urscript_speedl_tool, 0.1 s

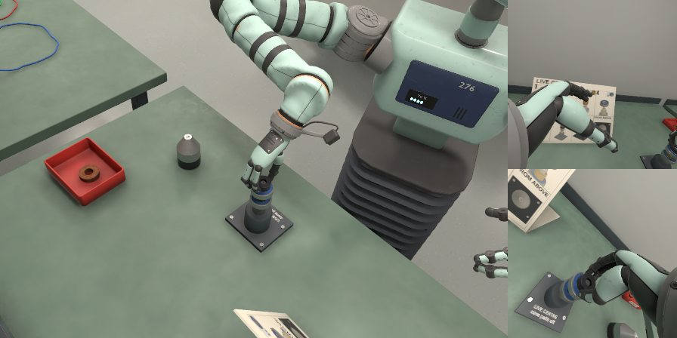R 73 650 534, 2 100 0, -79 1 -61, 24, tips 12 20 104, 20 57 105, 5 57 105. L 353 457 302, -74 55 39, 51 8 86, 81, tips 13 10 103, 18 -89 104, 3 -89 105. Base. Camera 806, 6 75 66, 100 -8 0

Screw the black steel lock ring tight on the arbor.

speedl(in_tool([0.001, -0.001, -0.003, -0.01, 0.00, 1.69]), a=5) # right
rq_move(225) # right
set_thumb([0.000, 0.000, 0.000]) # right
set_index([0.000, 0.000, 0.000]) # right
set_middle([0.000, 0.000, 0.000]) # right
speedl(in_tool([-0.003, -0.002, -0.002, 0.00, 0.00, 0.00]), a=5) # left
rq_move(0) # left
set_thumb([0.000, 0.000, 0.000]) # left
set_index([0.000, 0.000, 0.000]) # left
set_middle([0.000, 0.000, 0.000]) # left
set_base([0.000, 0.000, 0.00])
